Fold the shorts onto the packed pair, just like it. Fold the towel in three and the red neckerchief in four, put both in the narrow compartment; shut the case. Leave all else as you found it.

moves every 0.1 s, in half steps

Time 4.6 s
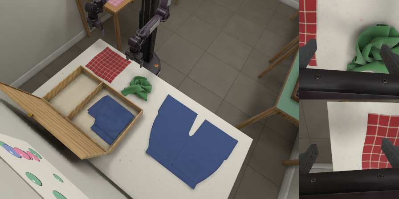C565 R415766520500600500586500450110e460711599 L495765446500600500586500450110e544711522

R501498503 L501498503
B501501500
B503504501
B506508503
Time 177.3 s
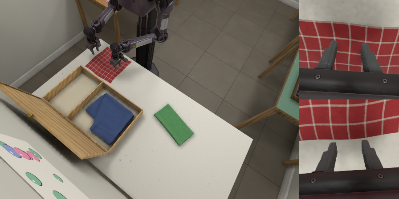C565 R411792489500600500441500419042e454732569 L461792454500600500441500419040e543733492

R512532493500498500500 L512534495
R510536494 L510538498
R506536496 L505536498
R504530500 L503528499
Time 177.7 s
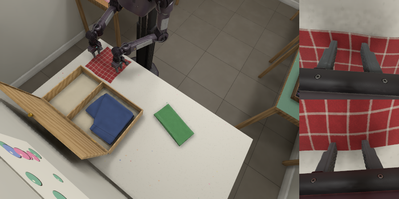C565 R413800488500600500442500419042e454732567 L463800453500600500441500419040e544733492

R502520501 L502518501
hold
R502500501
hold
L502500501
hold
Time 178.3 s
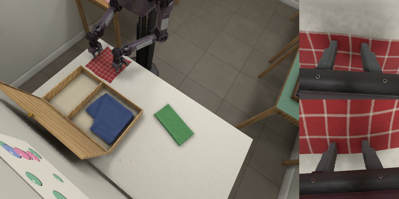C565 R413802488500600500442500419042e454732567 L463802453500600500441500419040e544733492

R502502501 L502502501
R502504501 L500504500
R500504500 L500504500
R499504502 L502504501
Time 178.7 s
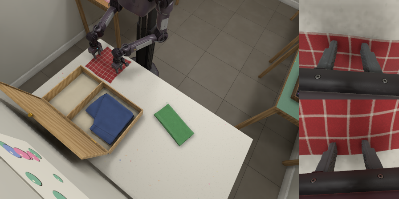C565 R413803488500600500442500419042e454732567 L463803453500600500441500419040e543733492

R501504503 L501506503
R501504503500500500497 L501506503
R502506501500500500496
R502506501500500500492 L502506501500500500495
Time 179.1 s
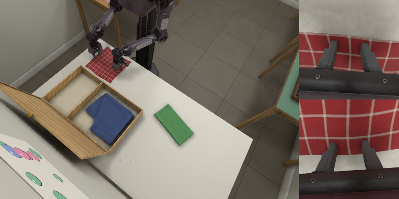C565 R413803488500600500442500419038e454732566 L463803453500600500441500419040e543733492

R501504503
hold
hold
hold
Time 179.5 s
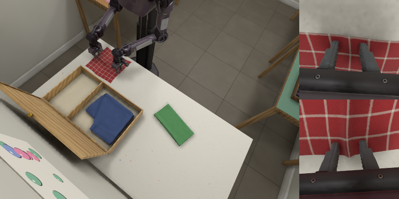C565 R413803488500600500442500419034e454732566 L463803452500600500441500419035e543733492

R501506503 L503504504
R501506503500500500496 L503504504500500500495
R501504503
L502506501
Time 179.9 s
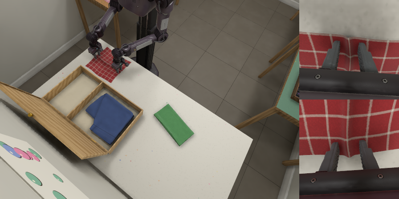C565 R413803488500600500442500419034e454732566 L463803453500600500441500419030e543733492

hold
hold
L502504501
R501506503
hold
hold
R501504503 L504506502
hold
hold
R501506503
hold
R501504503
hold
hold
R501506503 L502504501
hold
L502506501
R501504503
hold
hold
R501506503 L504504502
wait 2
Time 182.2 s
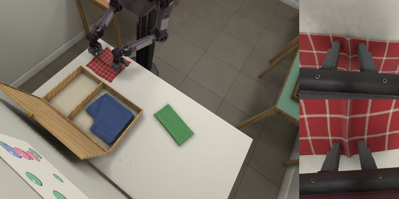C565 R413803488500600500442500419030e454732566 L463803453500600500441500419030e543733492

R501504503 L502506501
hold
hold
R501506503
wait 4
R501504503
hold
hold
R501506503
hold
hold
hold
R501504503
hold
hold
R501506503
hold
hold
hold
R501504503
hold
R501506503500500500494 L504506502500500500494
hold
hold
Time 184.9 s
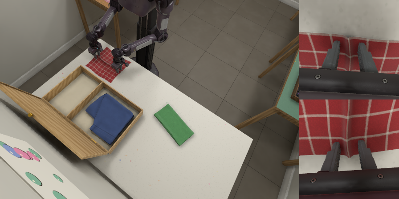C565 R413803488500600500442500419029e454732566 L463803452500600500441500419028e543733492

R501504503
R501504503500500500495 L503506504500500500496
R501506503
hold
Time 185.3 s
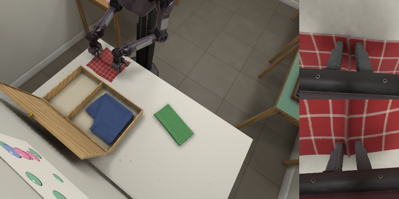C565 R413803488500600500442500419020e454732566 L463803453500600500441500419020e543733492

hold
R501504503
hold
R501506503
hold
hold
R501504503
hold
R501506503
hold
hold
R501504503
hold
R501506503
hold
hold
R501504503
hold
R501506503
hold
hold
R501504503
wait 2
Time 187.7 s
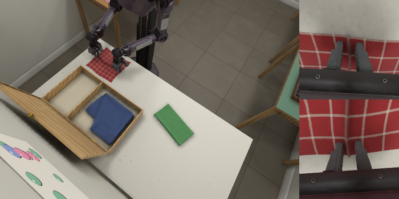C565 R413803488500600500442500419020e454732566 L463803453500600500441500419020e543733492

R501506503
hold
hold
hold
R501504503
hold
hold
R501506503
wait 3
R501504503
hold
hold
R501506503
hold
hold
R501504503
hold
R501506503
hold
hold
R501504503
R501504503500500500495 L504508502500500500494
R501506503 L504506502
hold
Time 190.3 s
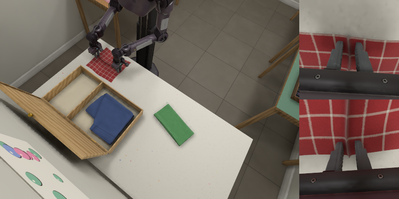C565 R413803488500600500442500419020e454732566 L463803453500600500441500419020e543733492

hold
R501504503
hold
R501506503500500500495 L502508501500500500496
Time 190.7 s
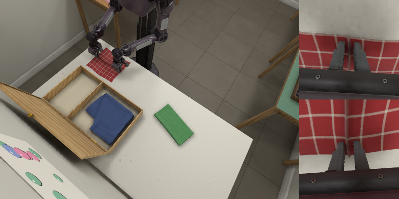C565 R413803488500600500442500419015e454732566 L463803453500600500441500419014e543733492

L502506501
L503506504500500500497
hold
R501504503500500500497 L502506501500500500497
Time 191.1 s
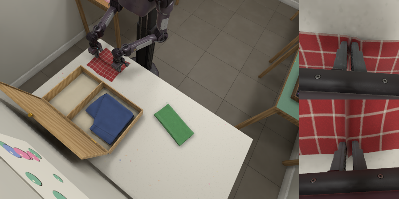C565 R413803488500600500442500419010e454732566 L463803453500600500441500419006e543733492

hold
R501506503500500500495
hold
hold
R501504503
hold
hold
R501506503
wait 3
R501504503
hold
hold
R501506503 L504504502
hold
L504506502
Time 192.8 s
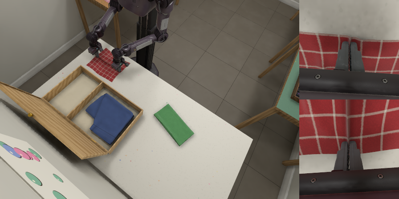C565 R413803488500600500442500419002e454732567 L463803453500600499441499419002e543733492

hold
R501504503
hold
hold
R501506503
hold
hold
hold
R501504503
hold
hold
R501506503
hold
hold
hold
R501504503
hold
hold
R501506503
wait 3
R501504503
hold
hold
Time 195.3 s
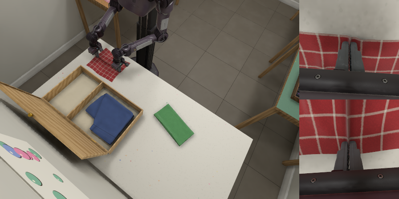C565 R413803488500600500442500419002e454732567 L463803453500600499441499419002e543733492

R501506503
hold
hold
hold
R501504503
hold
hold
R501506503
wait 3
R501504503
hold
hold
L504508502
Le501500494
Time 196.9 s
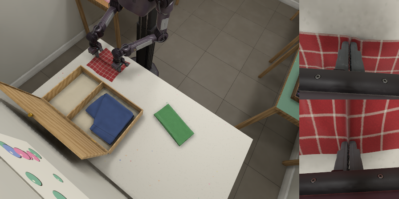C565 R413803488500600500442500419002e454732567 L463803453500600499441499419002e543733492

Le503500486
Le500500482
Le498500481
Le496500480
